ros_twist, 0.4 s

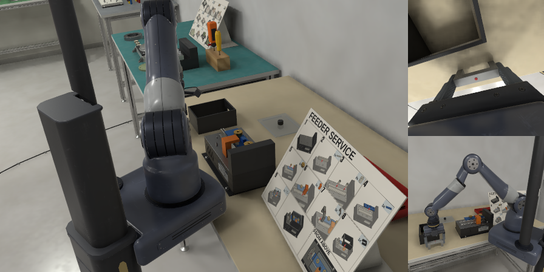R 387 404 881, 0 0 -100, -39 -92 0, 91. Base. Camera -449 -792 1629, 54 69 -48, 75 -66 -10

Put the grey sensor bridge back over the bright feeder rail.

twist: {linear: {x: 0.001, y: -0.004, z: 0.046}, angular: {x: 0.00, y: 0.00, z: -0.17}}
gripper: {position: 0.082}
cmd_vel: {linear: {x: 0.000, y: 0.000}, angular: {z: 0.000}}
